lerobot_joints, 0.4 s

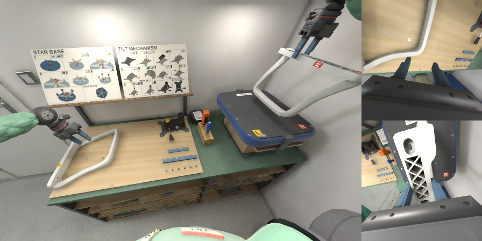R joints 121 74 -100 92 103 -108 17, 696 -619 1371, 0 7 -100, 6 -100 -7, 46. L joints 75 83 -90 111 101 -67 26, 622 501 973, 1 -34 -94, 5 -94 34, 55. Torso joints 769. Base. Head -6 43. Camera 143 -9 1533, 72 -7 -69, -10 -100 0
{"right_j1.pos": 121.4, "right_j2.pos": 73.9, "right_j3.pos": -100.0, "right_j4.pos": 92.3, "right_j5.pos": 103.2, "right_j6.pos": -108.1, "right_j7.pos": 17.3, "right_grip.pos": 42, "left_j1.pos": 74.7, "left_j2.pos": 83.0, "left_j3.pos": -89.7, "left_j4.pos": 111.0, "left_j5.pos": 101.5, "left_j6.pos": -67.0, "left_j7.pos": 26.1, "left_grip.pos": 50, "t1.pos": 768.8, "forward.pos": 0.0, "left.pos": 0.0, "turn_left.pos": 0.0, "pan.pos": -5.7, "tilt.pos": 42.9}

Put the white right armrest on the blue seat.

{"right_j1.pos": 121.2, "right_j2.pos": 76.2, "right_j3.pos": -99.9, "right_j4.pos": 83.3, "right_j5.pos": 94.3, "right_j6.pos": -110.8, "right_j7.pos": 3.7, "right_grip.pos": 32, "left_j1.pos": 71.4, "left_j2.pos": 83.4, "left_j3.pos": -90.6, "left_j4.pos": 102.3, "left_j5.pos": 94.5, "left_j6.pos": -67.6, "left_j7.pos": 19.3, "left_grip.pos": 50, "t1.pos": 770.0, "forward.pos": 0.0, "left.pos": 0.0, "turn_left.pos": 0.0, "pan.pos": -5.7, "tilt.pos": 42.9}
